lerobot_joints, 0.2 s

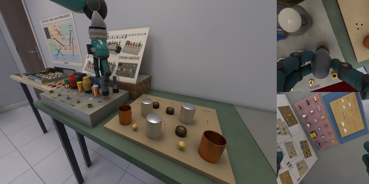R joints -27 111 70 116 -58 105 132, 297 -365 334, 0 1 -100, 0 100 1, 126, tips 0 -75 146, 12 74 147, -12 74 147. L joints 70 113 -72 122 -81 69 -69, 325 455 118, 0 3 -100, -10 -99 -3, 24, tips 0 20 144, 12 -21 146, -12 -21 146. Torso joints 467. Base. Head 49 23. Camera 169 70 236, 61 69 -39, 75 -66 0
{"right_j1.pos": -26.7, "right_j2.pos": 111.0, "right_j3.pos": 69.7, "right_j4.pos": 115.8, "right_j5.pos": -58.1, "right_j6.pos": 105.3, "right_j7.pos": 132.0, "right_grip.pos": 100, "right_thumb_x.pos": 0.0, "right_thumb_y.pos": -74.9, "right_thumb_z.pos": 145.6, "right_index_x.pos": 11.5, "right_index_y.pos": 73.6, "right_index_z.pos": 146.7, "right_middle_x.pos": -11.5, "right_middle_y.pos": 73.6, "right_middle_z.pos": 146.7, "left_j1.pos": 69.6, "left_j2.pos": 112.9, "left_j3.pos": -72.1, "left_j4.pos": 121.8, "left_j5.pos": -80.9, "left_j6.pos": 69.0, "left_j7.pos": -69.5, "left_grip.pos": 19, "left_thumb_x.pos": 0.0, "left_thumb_y.pos": 19.9, "left_thumb_z.pos": 144.0, "left_index_x.pos": 11.5, "left_index_y.pos": -21.0, "left_index_z.pos": 145.9, "left_middle_x.pos": -11.5, "left_middle_y.pos": -20.8, "left_middle_z.pos": 145.6, "t1.pos": 466.8, "forward.pos": 0.0, "left.pos": 0.0, "turn_left.pos": 0.0, "pan.pos": 48.7, "tilt.pos": 22.9}

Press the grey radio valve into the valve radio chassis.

{"right_j1.pos": -26.7, "right_j2.pos": 111.0, "right_j3.pos": 69.7, "right_j4.pos": 115.8, "right_j5.pos": -58.1, "right_j6.pos": 105.3, "right_j7.pos": 132.0, "right_grip.pos": 100, "right_thumb_x.pos": 0.0, "right_thumb_y.pos": -74.9, "right_thumb_z.pos": 145.6, "right_index_x.pos": 11.5, "right_index_y.pos": 73.6, "right_index_z.pos": 146.8, "right_middle_x.pos": -11.5, "right_middle_y.pos": 73.6, "right_middle_z.pos": 146.8, "left_j1.pos": 68.7, "left_j2.pos": 112.3, "left_j3.pos": -72.7, "left_j4.pos": 121.7, "left_j5.pos": -81.9, "left_j6.pos": 67.7, "left_j7.pos": -69.0, "left_grip.pos": 7, "left_thumb_x.pos": 0.0, "left_thumb_y.pos": -9.4, "left_thumb_z.pos": 128.5, "left_index_x.pos": 11.5, "left_index_y.pos": 4.0, "left_index_z.pos": 135.3, "left_middle_x.pos": -11.5, "left_middle_y.pos": 3.1, "left_middle_z.pos": 135.8, "t1.pos": 466.8, "forward.pos": 0.0, "left.pos": 0.0, "turn_left.pos": 0.0, "pan.pos": 48.7, "tilt.pos": 22.9}
